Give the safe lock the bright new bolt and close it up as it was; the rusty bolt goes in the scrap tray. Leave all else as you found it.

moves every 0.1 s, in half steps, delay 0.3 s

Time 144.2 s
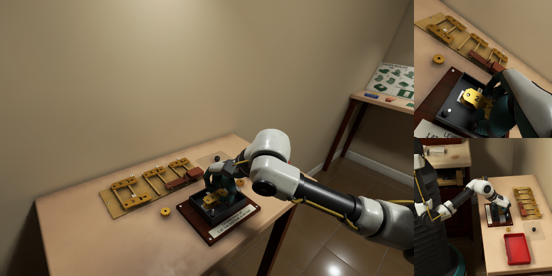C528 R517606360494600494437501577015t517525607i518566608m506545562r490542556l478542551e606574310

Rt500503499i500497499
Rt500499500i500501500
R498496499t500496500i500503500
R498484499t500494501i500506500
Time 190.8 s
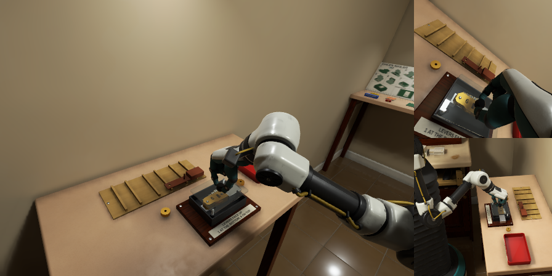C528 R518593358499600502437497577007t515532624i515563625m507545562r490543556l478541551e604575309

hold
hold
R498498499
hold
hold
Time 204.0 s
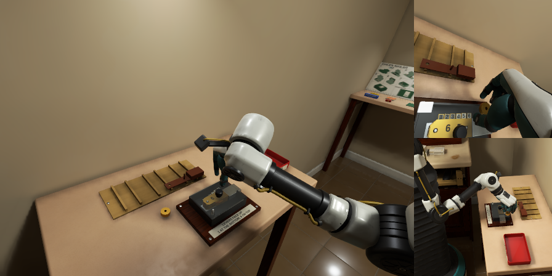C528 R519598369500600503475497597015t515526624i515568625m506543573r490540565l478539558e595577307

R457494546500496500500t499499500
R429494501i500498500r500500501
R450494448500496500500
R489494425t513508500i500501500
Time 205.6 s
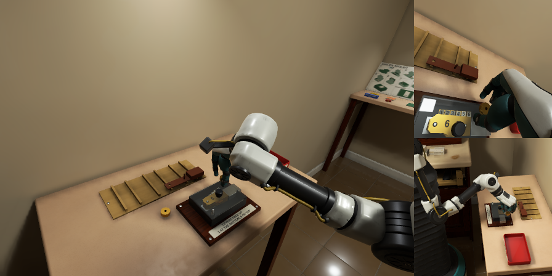C528 R519598369499600503466497594015t515526625i515567625m506543574r490540566l479539559e599575310

R453496542500496500500i500493499
R429494494i500498500
R454494446502496501500
R496494427t513507500i500501500
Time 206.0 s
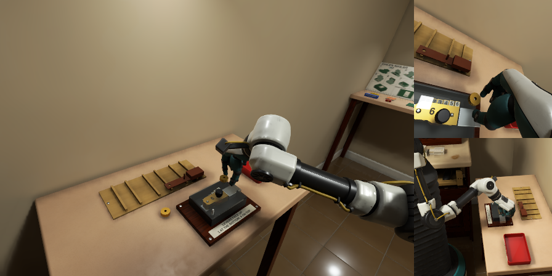C528 R525599378499600502464497593015t515526625i515568626m506543574r490540566l479539559e603570319

R548498457500498500500t510510499
R569500502500498500500t502502500
R541500551499496497500t499500500
R503502568i498489498
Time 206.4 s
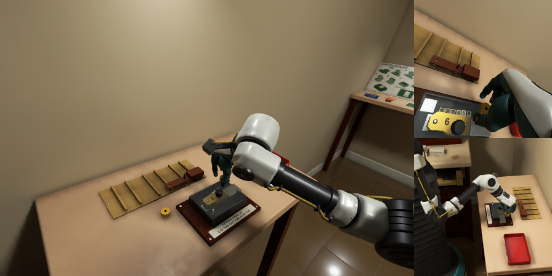C528 R519598369499600503462497592015t515525624i515567626m506543574r490540566l479539559e601575311

R451496538499498502500i499493499
R431496490500498500500i499498500
R456496442502496501500i499500500
R498494426502496501500t513507500i500501500
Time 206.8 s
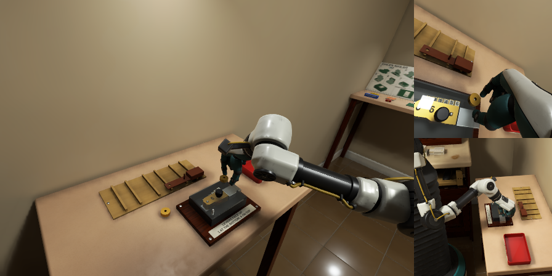C528 R525599378499600502460498592015t515526624i515568625m506543574r490540566l479539559e604569320

R548498459t510509500
R569498507500498500500t502502500
R540500553498498499500t499500500
R498502567498498499500i499488499
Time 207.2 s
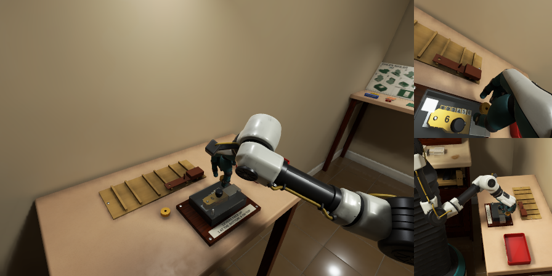C528 R520598368499600503457497590015t515526624i515568625m507543574r490540566l479539559e603573312

R449496537500498500500i500493499
R431496490501496498500i500498500
R452496459i500501500
R485494456501496503500t513507501
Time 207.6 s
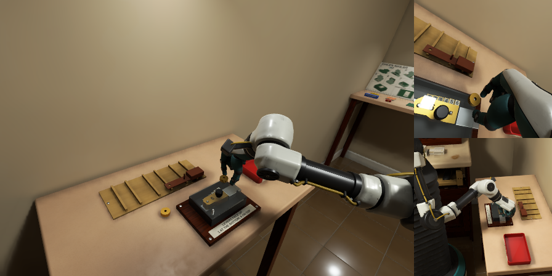C528 R524599378498600502456497590015t515525624i515568626m506543574r490540566l479539559e606568321

R507496474t513513500
Rt504504500
Rt499500500
hold
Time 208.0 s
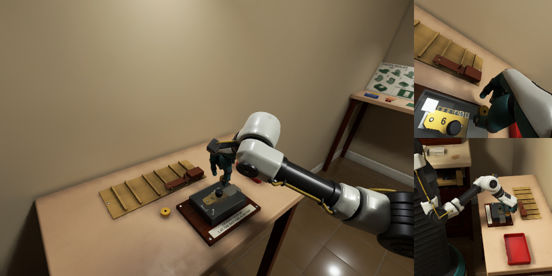C528 R518598372499600502453497588016t515525625i515567626m506543574r490540566l479539559e601573315

hold
hold
R505498477501498498500
R517500466
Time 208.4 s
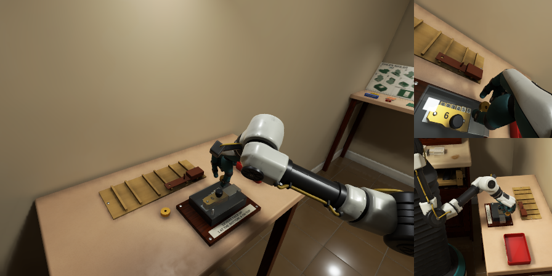C528 R519599372498600502453497588014t516526625i515568626m506543574r490540566l479539559e601572315

R543500484500496500500
R556498520500496500500
R532500555501496498500i499495499
R491500565498496499500i499487498
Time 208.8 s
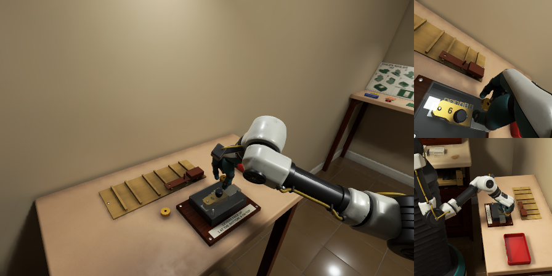C528 R521599368499600502452497588015t515526625i516570626m506543574r490540566l479539559e606572314

R447498533500496500500i499493499
R431498486500496500500i499499500
R465498443502496501500t503505499
R509498433502496501500t512510499i500501500
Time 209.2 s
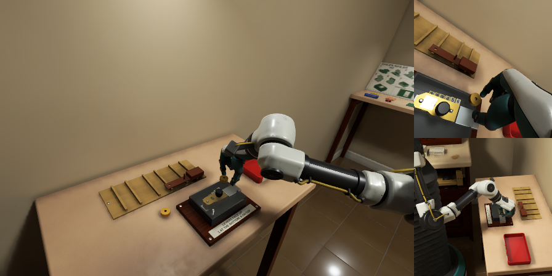C528 R524599378498600502449498586015t515525625i516567625m506543574r490540566l479539559e608566323

R555500468503496499500
R566498515500496500500t501502500
R532498555498496499500t499499501
R488500565498496499500i499488499
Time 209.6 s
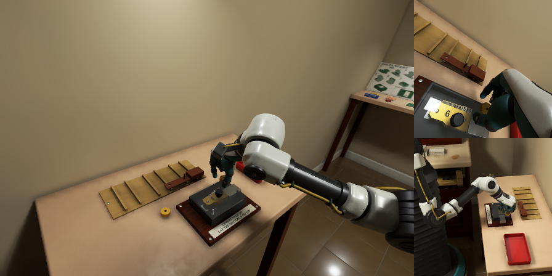C528 R520599368499600503447497585014t515526624i515567625m507543574r490540566l479539559e609570316

R443498528500496500500i500493499
R433498480500496500500i500498500
R467496440500496500500i500501500
R512496430501496503500t515506500
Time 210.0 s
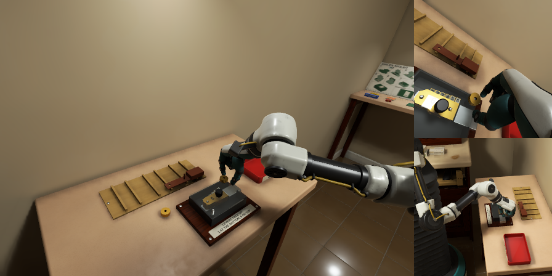C528 R524599378498600502444497583015t515525625i515568626m506543574r490540566l479539559e609565324

R552498469502496501500t516508500
R562498517500496500500t504503500
R527500559499496497500t499500500i499497499
R484502568499498497500i498488498
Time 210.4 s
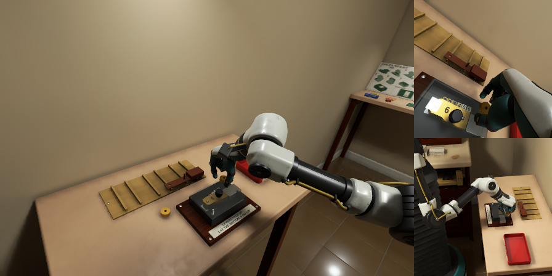C528 R521599368498600502441497581015t515526624i515568626m506543574r490540566l479539559e612567318

R442498525500496500500
R435498476500496500500t498500500i500499500
R472498438502496501500
R517496433501496503500t511509500
